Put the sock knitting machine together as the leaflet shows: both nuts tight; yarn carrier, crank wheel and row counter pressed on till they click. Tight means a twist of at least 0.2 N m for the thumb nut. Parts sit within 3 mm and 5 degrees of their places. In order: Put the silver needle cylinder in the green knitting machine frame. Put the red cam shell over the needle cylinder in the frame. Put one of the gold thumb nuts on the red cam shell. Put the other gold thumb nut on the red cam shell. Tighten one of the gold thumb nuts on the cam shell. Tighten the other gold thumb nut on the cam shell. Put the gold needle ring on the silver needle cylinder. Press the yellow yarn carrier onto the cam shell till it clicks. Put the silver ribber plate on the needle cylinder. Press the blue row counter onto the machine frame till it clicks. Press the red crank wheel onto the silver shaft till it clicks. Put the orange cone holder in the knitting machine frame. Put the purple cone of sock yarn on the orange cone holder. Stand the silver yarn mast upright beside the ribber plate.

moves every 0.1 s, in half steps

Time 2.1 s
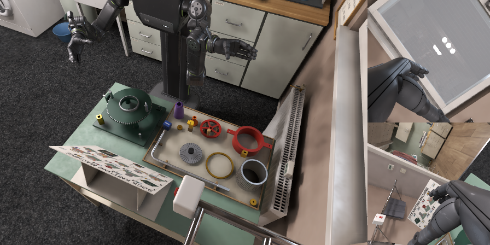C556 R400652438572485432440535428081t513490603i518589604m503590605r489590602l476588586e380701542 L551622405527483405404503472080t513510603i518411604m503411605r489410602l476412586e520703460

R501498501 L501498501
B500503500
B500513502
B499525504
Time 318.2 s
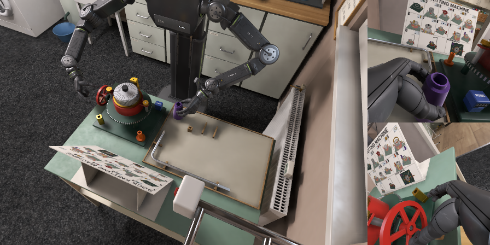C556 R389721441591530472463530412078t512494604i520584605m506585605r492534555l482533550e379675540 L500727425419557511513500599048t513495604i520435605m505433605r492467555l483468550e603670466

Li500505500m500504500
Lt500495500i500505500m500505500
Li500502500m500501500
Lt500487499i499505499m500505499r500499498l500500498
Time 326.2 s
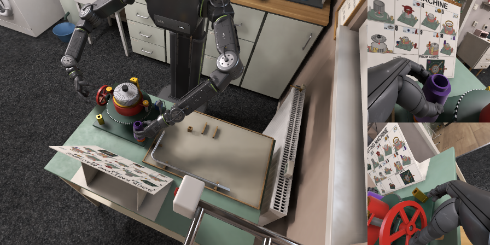C556 R389721441591530472463530412078t512494604i520584605m506585605r492534555l482533550e379675540 L454718388426558534539496592039t512489605i520439605m505437605r492464547l481465543e551654426

L503512503
L501512501
L501512501
L501512501
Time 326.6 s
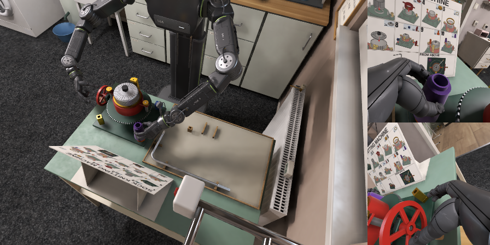C556 R389721441591530472463530412078t512494604i520584605m506585605r492534555l482533550e379675540 L454720388426558534539496592039t514489605i520439605m505437605r492464547l481465543e550655427

L503508503
L503506503
hold
hold
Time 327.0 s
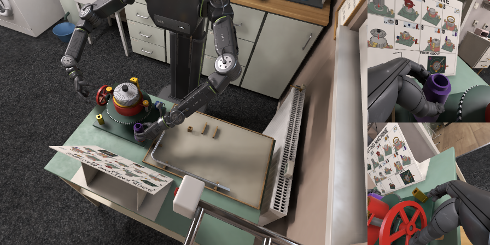C556 R389721441591530472463530412078t512494604i520584605m506585605r492534555l482533550e379675540 L454722388426558534539496592039t514489605i520439605m505437605r492464547l481465543e550657427

L501498501
hold
Lt501477495m500511496
Lt500489499i499506499m500505499
Lt501500500i500499500m500500501
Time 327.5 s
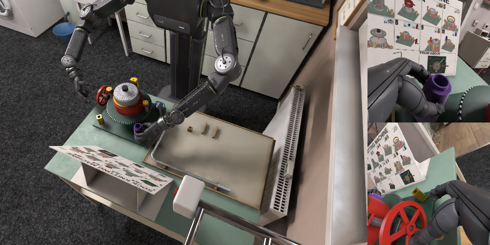C556 R389721441591530472463530412078t512494604i520584605m506585605r492534555l482533550e379675540 L454722388426558534539496592040t513490605i520439605m505437605r492464547l481465543e550656427

Lt500501500m500499500
Lt500501500i500498500m500498500
Lt500501500i500498500m500498499
Lt500503500i500497500m500497500
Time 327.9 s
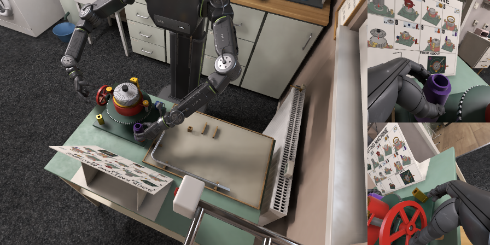C556 R389721441591530472463530412078t512494604i520584605m506585605r492534555l482533550e379675540 L454722388426558534539496592044t513492605i520436606m505435605r492464547l481465543e550656427

Lt500507500i500489500m500491500r500501503l500500502
Lt500508500i500486500m500488500l501502504
Lt499505500r500502504l501503504
Lt499501500r500501505l500502504
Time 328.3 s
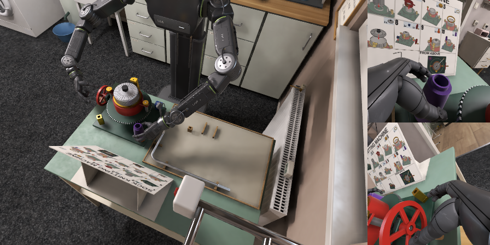C556 R389721441591530472463530412078t512494604i520584605m506585605r492534555l482533550e379675540 L454722388426558534539496592064t513500605i520423606m505423605r492466551l482467547e550656427

Li500499500l500500503
hold
Lr500500502l501500501
Ll500500501
hold
Ll500500501
L507490499
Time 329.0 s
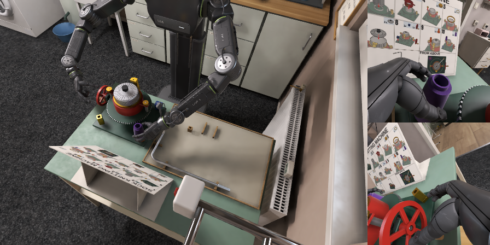C556 R389721441591530472463530412078t512494604i520584605m506585605r492534555l482533550e379675540 L454722388426558534539496592064t513499605i520422606m505422605r492466555l482467550e550656427

L516474496
L524456491
L530442488
L534440487
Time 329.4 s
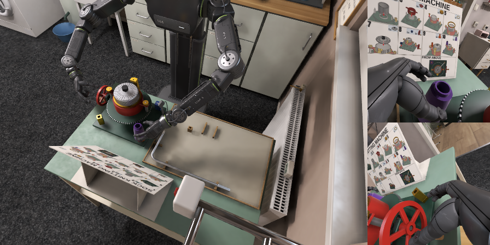C556 R389721441591530472463530412078t512494604i520584605m506585605r492534555l482533550e379675540 L457717387426558534539496592064t513499605i520422606m505422605r492466556l482467550e553651426

L532442490
L523456492
L513474496
L506488500
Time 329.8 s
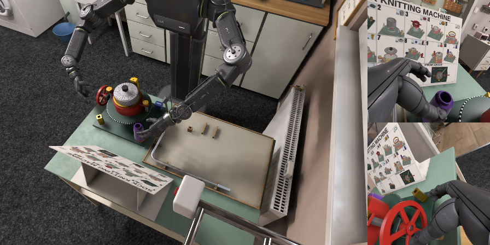C556 R389721441591530472463530412078t512494604i520584605m506585605r492534555l482533550e379675540 L461708384426558534539496592064t513499605i520422606m505422605r492466556l482467550e556643426

hold
hold
hold
Li499499500m500501500
Lt500503500i498496500m500514496
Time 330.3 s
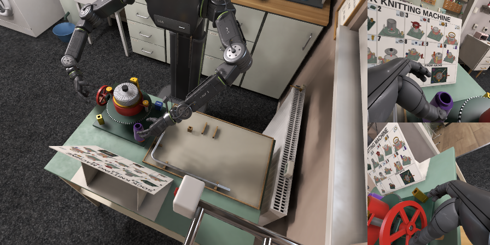C556 R389721441591530472463530412078t512494604i520584605m506585605r492534555l482533550e379675540 L462708384426558534539496592064t513499605i520422606m505422605r492466556l482467550e556643425

L501500501t500507499i495492499m499533482
Lt500510499i494491498m500536467
Lt500509498m501524466
Lt500505499
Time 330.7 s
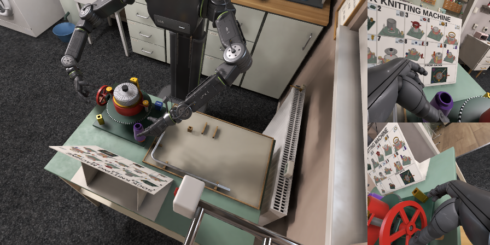C556 R389721441591530472463530412078t512494604i520584605m506585605r492534555l482533550e379675540 L461708384426558534539496592060t513509603i514412604m505462570r492466556l482467550e556643425

hold
Lm500501495
hold
hold
Lm500500499
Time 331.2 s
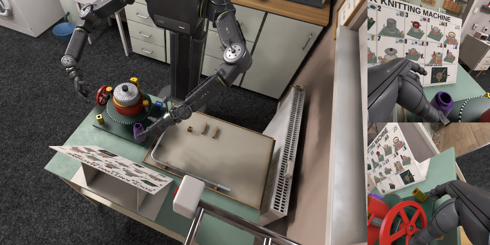C556 R389721441591530472463530412078t512494604i520584605m506585605r492534555l482533550e379675540 L461708384426558534539496592060t512511603i513412604m505463563r492466556l482467550e556643425

hold
Ri499501500m499498500
Rt500499500i497502500m499486498
Rt500497499i495503499m498462484
Rt500496499i494503499m500459468
Rm501470465
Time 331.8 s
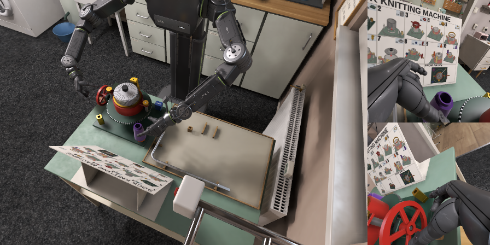C556 R389721441591530472463530412067t512492604i516586605m503556596r492534555l482533550e379675540 L461708384426558534539496592060t512511603i513412604m505463563r492466556l482467550e556643425

Rm502488476
hold
Rm500499494
hold
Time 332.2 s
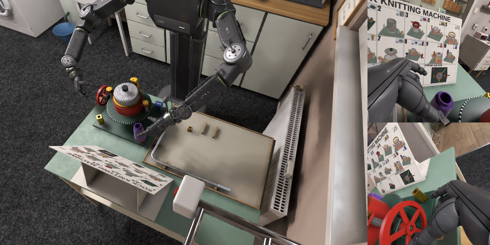C556 R389721441591530472463530412060t512490603i513588604m505536565r492534555l482533550e379675540 L461708384426558534539496592060t512511603i513412604m505463563r492466556l482467550e556643425

hold
hold
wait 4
R497486511494496508500t500502501i499498501 L526486514500494500500t500493501i499506501
R492472518488490517500t500507501i499492501 L553472525499488501500t500487501i499513501
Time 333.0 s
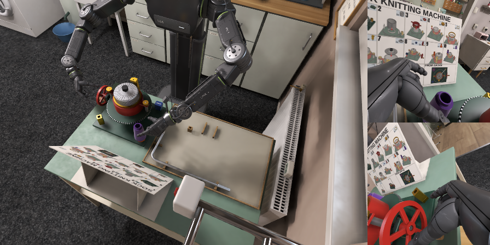C556 R388721441591531472463530412059t512490603i513587604m505536563r492534555l482533550e378675541 L462708385425558533538496592058t512509604i513413604m505463563r492466556l482467550e557643426

R489460524481484526500t501511501i500488501 L579452539499478501500t500485501i499517501
R490452525477480532500t500511501i500488500 L592438543497474503500t500487500i500514500
R490450525476478533500i500489500 L599430545497470500500t500487500i500513500
R489448524475478534500t500505499i500489500 L602430545496468501500t500487500i500508500
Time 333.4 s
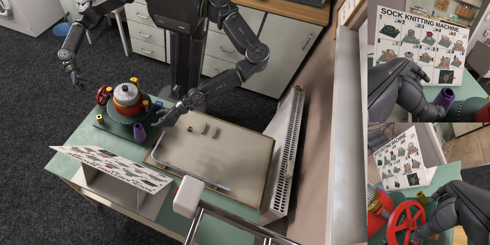C556 R386714445587543477469513406039t513503606i513572605m505536563r492534555l482533550e376671545 L476699391421558521524497597031t512491604i512432605m505463563r492466556l482467550e581649435

R489450524475478534500t500504498i500488500 L600434544496466501500t501494500i501506500m500500499l500500499
R489450524475478534500t500508499i500495500 L597440544497468503500t500501500i500501500m501500500l501500500
R490448525475478534500t500510500i500496500 L592456543497470503500t500498500i500503500m500500501
R490446525475476534500t500511500 L580478540499474501500t500499500i500502500m500500501
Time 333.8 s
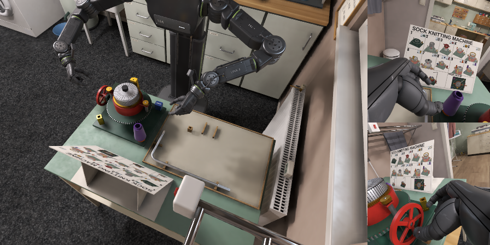C556 R384705449579558480481493402027t513510604i513563606m505536563r492534555l482533550e375666549 L493688397419558504505500600023t513486604i513437605m506464562r492466556l483467550e598649449

R490446525475476534500t500506499i501490498m500500499 L561506531499482501500t500489498i501510498m500500498r500500499l500500499
R490448525473476533500t500500499i500499500m500501500 L540526520t500498500i500501500m500500499r500499500l499500500
R491448522473478533500t500499500i499500500 L519528509t500495500i500504500r500500499
R489448524473478533500t501511498i501492498m500500499r500500499l500500499e492466521 Lt500502501i500496501m500500501r500500501
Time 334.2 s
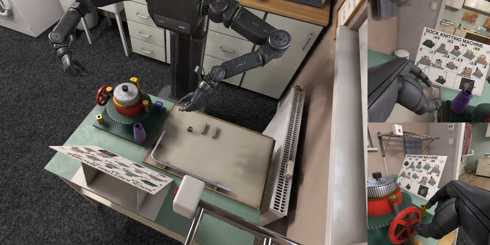C556 R382697453569570481498475403021t513515604i513559605m505537562r492534555l482533550e373661553 L502690401418557497497501600015t513480604i513442605m505464562r492466555l482467550e603648455

R492450524473478533500t500501501i500501500m500499500r500500501l500500501 L503506503l501500500e496496496
R492450527473478533500t500501501l500500501 Li500497500
R492452527473478533500m500500501r500500501
R492452527473478533500 Lt500501500
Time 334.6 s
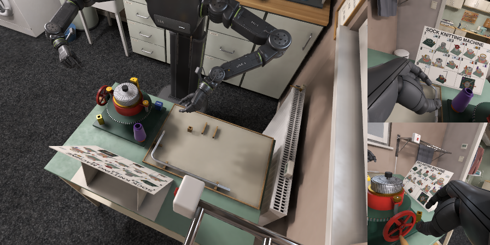C556 R380689457556579477517462409017t513518605i513560605m505536562r492534556l482533551e372655557 L502691401418557497497500600017t513481605i513439605m505464562r492466556l482467550e603647455

R492456527473476533500
R492458527473476533500
R490464525473478533500
R492468527473478530500
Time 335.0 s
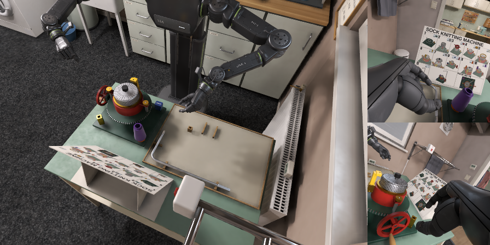C556 R378683461545585471535454418018t513518605i513560605m505536563r492534556l482533551e372649561 L502691401418557497497500600018t513482605i513439605m505464562r492466556l482467550e603647455

R492476527476480527500
R492486524479482525500
R492506521485488519500
R495524518490492512500
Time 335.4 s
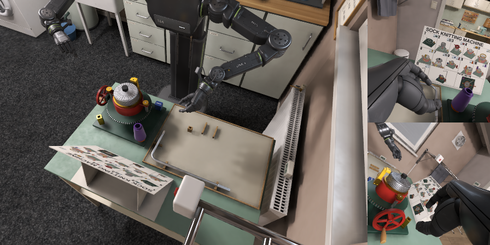C556 R375679465533587463552450431018t513518605i513560605m505536563r492534556l482533551e372643564 L502691401418557497497500600018t513482605i513439605m505464562r492466556l482467550e603647455

R498524513
hold
hold
hold
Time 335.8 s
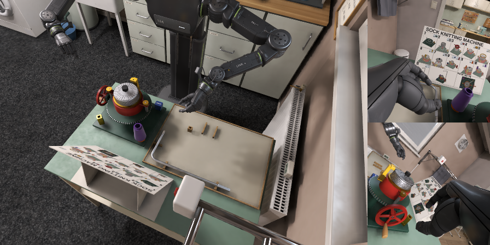C556 R375683466532587461555450433018t513518605i513560605m505536563r492534556l482533551e372642564 L502691401418557497497500600018t513482605i513439605m505464562r492466556l482467550e603647455

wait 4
R503498503
hold
hold
hold
B501503504
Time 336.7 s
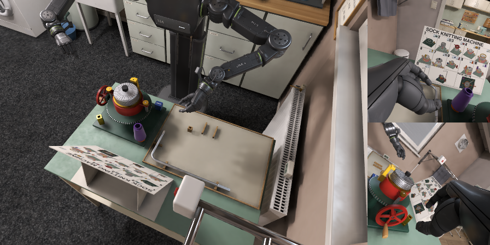C556 R375683466532587462555450433018t513518605i513560605m505536563r492534556l482533551e372642564 L502691401418557497497500600018t513482605i513439605m505464562r492466556l482467550e603647455

B505510514
B511521529
B517533544
B521543557
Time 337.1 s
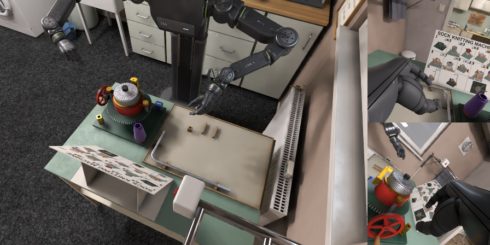C556 R386683451535586464559450437018t513518605i513560605m505536563r492534556l482533551e376642548 L517691396419558491489501599018t513482605i513439605m505464562r492466556l482467550e615647456

B523551566
B524555572
B525556574
B525555572
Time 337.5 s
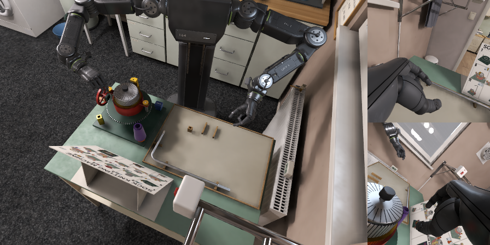C556 R424683411541587472571450451018t513518605i513560605m505536563r492534556l482533551e394642505 L564692384422557475470500595018t513482605i513439605m505464562r492466556l482467550e646647464

B523551567
B520544559
B516535547
B512524532
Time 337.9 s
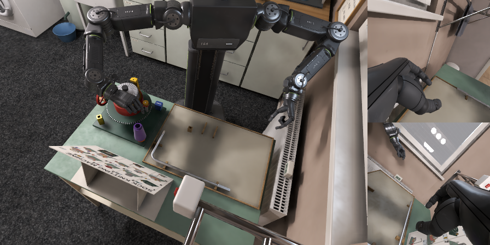C556 R462682385545587480579450463018t513518605i513560605m505536563r492534556l482533551e416642473 L604692382427557462454500589018t513482605i513439605m505464562r492466556l482467550e671647475

B506512516
hold
hold
hold
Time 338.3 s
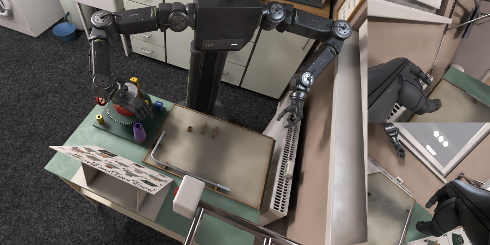C556 R467683382546587481580450466018t513518605i513560605m505536563r492534556l482533551e420642468 L610691383429557460451500587018t513482605i513439605m505464562r492466556l482467550e675647478

hold
hold
hold
hold
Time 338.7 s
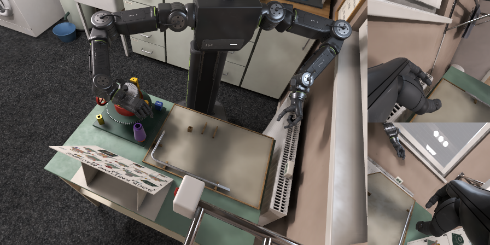C556 R468682382546587481580450466018t513518605i513560605m505536563r492534556l482533551e420642468 L610691383429557460451500587018t513482605i513439605m505464562r492466556l482467550e675647477

hold
R502514496502500509500t500503500
R506530489508500517500t500502500i500498500
R508546482513500529500
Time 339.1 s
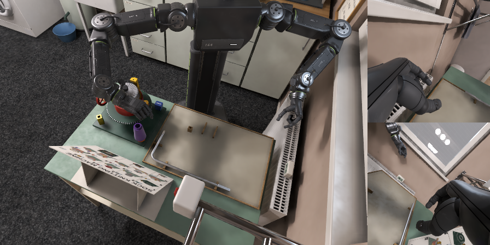C556 R468685381543589482582454465016t513520605i513560605m505536563r492534556l482533551e420645467 L610691383429557460451500587018t513482605i513439605m505464562r492466556l482467550e675647477

R508556479514500536500
R509564478515500540500
R509570478517500542500
R511572479517500542500
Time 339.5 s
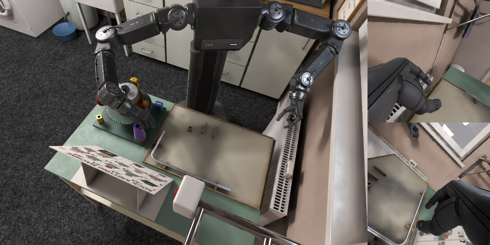C556 R469696377522597491589476462015t513520605i513559605m505536563r492534556l482533551e424655460 L610691383429557460451500587018t513482605i513439605m505464562r492466556l482467550e675647477

R509576481515500543500
R509578481515500543500
R508580479514498542500
R508582479515500540500
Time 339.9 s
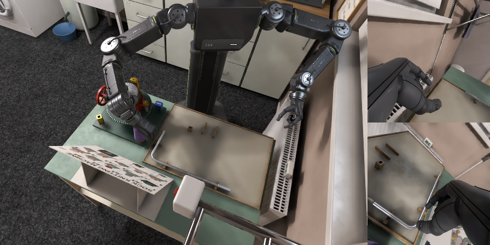C556 R469708374501600500592499461015t513520605i513559605m505536563r492534556l482533551e429662451 L610691383429557460451500587018t513482605i513439605m505464562r492466556l482467550e675647477

R509584481514498539500
R509584483513500534500
R506580486510500529500
R505572490506500519500
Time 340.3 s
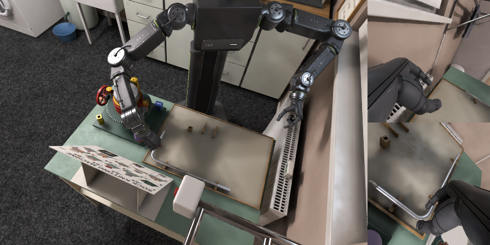C556 R470724371478597510590524463015t513520605i513559605m505536563r492534556l482533551e437669443 L610691383429557460451500587018t513482605i513439605m505464562r492466556l482467550e675647477

R503562494502498511500
R501540499
hold
R500504503
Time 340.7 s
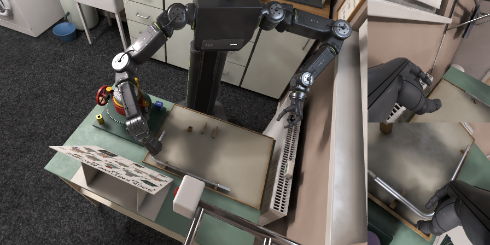C556 R470732370473596511589529464015t513520605i513559605m505536563r492534556l482533551e440672441 L610691383429557460451500587018t513482605i513439605m505464562r492466556l482467550e675647477

hold
hold
R500514503500502500500
R501530501
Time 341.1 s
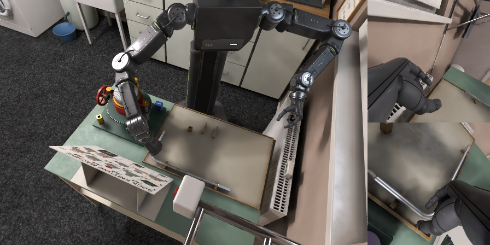C556 R470733370473596511588529464015t513520605i513559605m505536563r492534556l482533551e440672441 L610691383429557460451500587018t513482605i513439605m505464562r492466556l482467550e675647477

R501542501
R501538501
R500526503
hold
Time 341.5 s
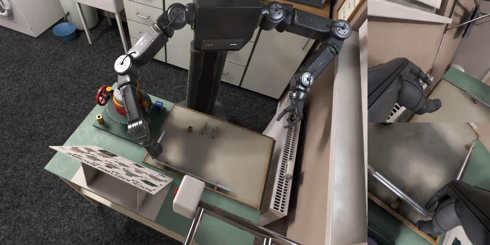C556 R471739370473596512588529463015t513520605i513559605m505536563r492534556l482533551e442675441 L610691383429557460451500587018t513482605i513439605m505464562r492466556l482467550e675647477

hold
hold
Rt500504500i500498500
Rt500506500i500496500
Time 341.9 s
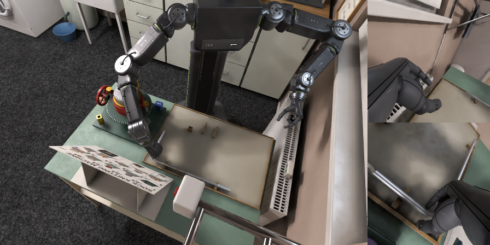C556 R470740370473596511588529463012t513522605i513558605m505536563r492534556l482533551e442675441 L610691383429557460451500587018t513482605i513439605m505464562r492466556l482467550e675647478

Ri500496500
Rt500506500i500495500
Rt500505500i500495500
Rt500505500i500495500
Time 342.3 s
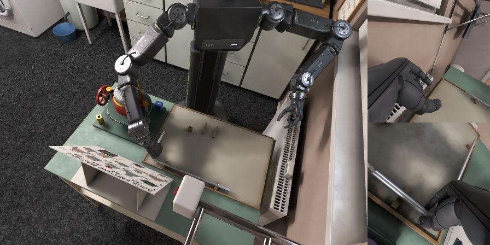C556 R470740370473596511588529463003t513529605i513552605m505536563r492534556l482533551e442675441 L610691383429557460451500587018t513482605i513439605m505464562r492466556l482467550e675647478

Rt499506500i500495500
Ri500498500
Rt501512496i502488496m500500499r500500499l500500499
Rt503523489i504477489m500500497r500500497l500500498
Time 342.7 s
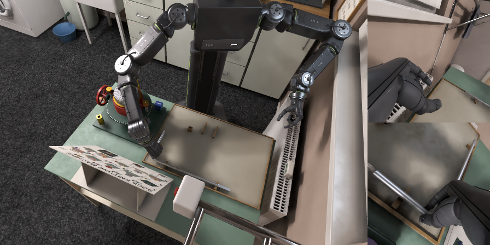C556 R470740370473596511588529463000t512531605i513550606m505536562r492534556l482533550e442675441 L610691383429557460451500587018t513482605i513439605m505464562r492466556l482467550e675647478

Rt505531482i507470482l501500498
Rt504527484i505473484m500500497l501500498
Rt504524485i504477486m500500497r500500498l501500498
Rt505524486r500500498
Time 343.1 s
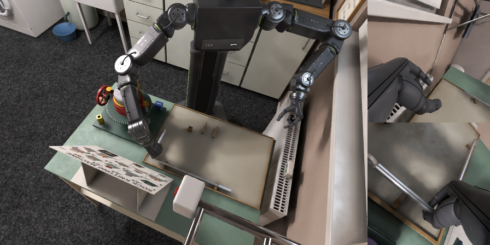C556 R470740370473596511588529463000t511539602i515543603m505537558r492534552l483533547e442675441 L610691383429557460451500587018t513482605i513439605m505464562r492466556l482467550e675647478

Rm500500497r500500498l500500498
Rr500500498l500500498
Rt507523487m500500497r500500498
Rr500500498l500500498
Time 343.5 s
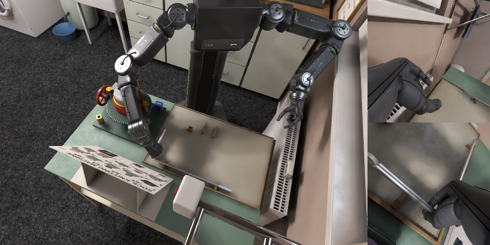C556 R470740370473596511588529463000t509539601i515543603m505537555r492534550l483533545e442675441 L610691383429557460451500587018t513482605i513439605m505464562r492466556l482467550e675647478

R500496503499500499500i504478487m500500498r500500498
R501482501m500501498l500501499
R501464501499500496500r499501499l500501499
R503442497497500494500
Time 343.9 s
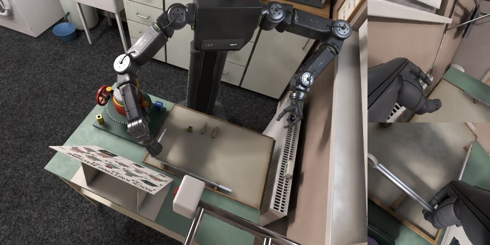C556 R471737370474596511589528463000t509540601i515543603m505538553r492534548l482534544e441674441 L610691383429557460451500587018t513482605i513439605m505464562r492466556l482467550e675647478

R507426496498498491500r500501499l500501499e482470501
R514408495495498488500r500501499
R519396494495500486500e479458498
R524388491494500484500r500501499e480454494
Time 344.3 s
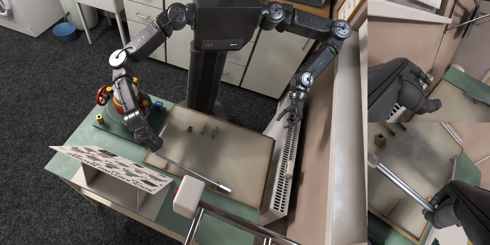C556 R473721368480598508590521463000t508540601i515542603m505538553r492535547l482535543e438669442 L610691383429557460451500587018t513482605i513439605m505464562r492466556l482467550e675647477

R530386488494500481500i504478487e485456492
R536386486492500480500e489456485
R542388483491500476500i504480488e494460484
R549390479491500476500t509521488e502472482
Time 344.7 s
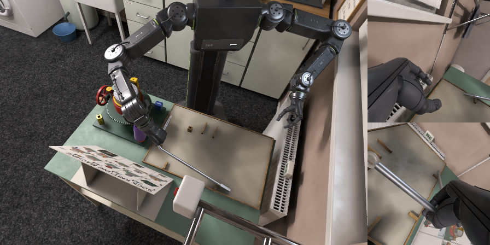C556 R480702365492600503592508462000t508542600i515540602m505538553r492536547l482535543e435661440 L610691383429557460451500587018t513482605i513439605m505464562r492466556l482467550e675647477

R555394477490500474500
R560398474490500474500i504482489
R565404473490498471500
R566408469488498470500t510521488
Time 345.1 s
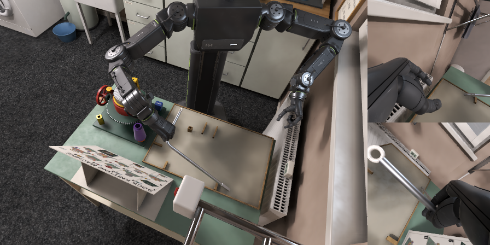C556 R491685360508600497592492462000t507542600i515540602m505538552r492536547l482535543e437658436 L610691383429557460451500587018t513482605i513439605m505464562r492466556l482467550e675647477

R571412467488500470500i504482490
R575414463488500470500t510521487
R578418464487500468500
R581424461486500467500t511522487i504482489
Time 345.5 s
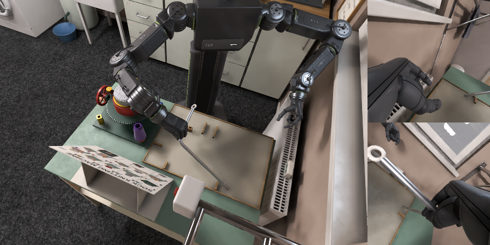C556 R504671353525596490589473463000t507542600i515540602m505538552r492536547l482535543e443658429 L610691383429557460451500587018t513482605i513439605m505464562r492466556l482467550e675647478

R584430458486500467500
R587436455486500467500e553500457
R588440454486500467500i504483490e560502456
R591444451487500471500t511522486e567498455
